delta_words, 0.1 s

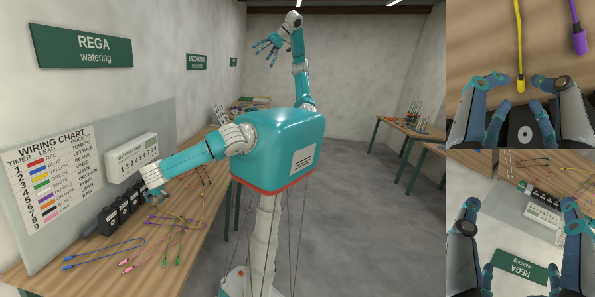R 210 -41 1281, -59 77 23, -53 -15 -84, 126, tips 0 -73 123, 72 0 123, 0 72 123, -72 0 123. L -345 737 1037, -19 97 15, 16 18 -97, 42, tips 0 27 123, 28 0 123, 0 -29 123, -27 0 123. Base. Camera 777, 2 36 93, 100 -5 0

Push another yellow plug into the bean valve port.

R right 0 L right 1 down 17 near 1 tipaway 0 close 8t500495500i495500500m500504500r505500500 B500500500
